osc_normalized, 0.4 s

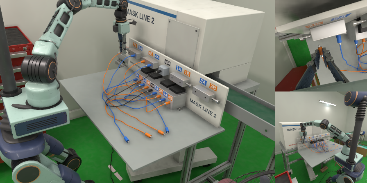R 596 336 157, 9 1 -100, 3 -100 -1, 12. Base. Camera -151 -991 696, 48 73 -48, 85 -53 5

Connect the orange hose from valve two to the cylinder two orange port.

[0.051, -0.031, -0.006, -0.001, 0.003, -0.005, 1.00, 0.000, 0.000, 0.000]
